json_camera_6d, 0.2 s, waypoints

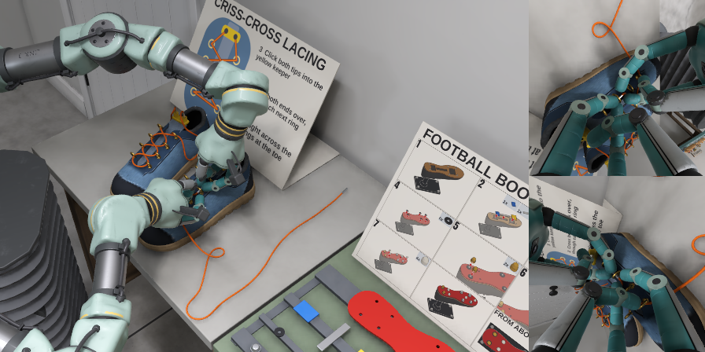R -135 32 1256, 45 -17 88, -51 76 40, 19, tips 0 24 115, 12 7 147, -12 7 147. L -120 16 1263, -37 67 64, -59 37 -72, 10, tips 0 -27 100, 6 -3 144, -5 -3 144. Base. Camera 1000, 0 -72 -70
{"right": {"position": [-0.135, 0.032, 1.256], "rotation": [0.733, 0.631, -0.255, -0.512, 0.758, 0.404], "gripper": 0.019, "thumb": [0.000, 0.024, 0.115], "index": [0.012, 0.007, 0.147], "middle": [-0.012, 0.007, 0.147]}, "left": {"position": [-0.120, 0.016, 1.263], "rotation": [0.720, 0.646, -0.254, -0.586, 0.369, -0.721], "gripper": 0.010, "thumb": [0.000, -0.027, 0.100], "index": [0.006, -0.003, 0.144], "middle": [-0.005, -0.003, 0.144]}, "base": [0.000, 0.000, 0.000]}

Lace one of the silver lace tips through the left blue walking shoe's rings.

{"right": {"position": [-0.137, 0.033, 1.251], "rotation": [0.733, 0.631, -0.255, -0.512, 0.758, 0.404], "gripper": 0.019, "thumb": [0.000, 0.024, 0.115], "index": [0.012, 0.007, 0.146], "middle": [-0.013, 0.007, 0.146]}, "left": {"position": [-0.120, 0.016, 1.263], "rotation": [0.722, 0.642, -0.258, -0.588, 0.373, -0.718], "gripper": 0.015, "thumb": [0.000, -0.027, 0.100], "index": [-0.009, 0.001, 0.135], "middle": [0.010, 0.000, 0.135]}, "base": [0.000, 0.000, -0.001]}
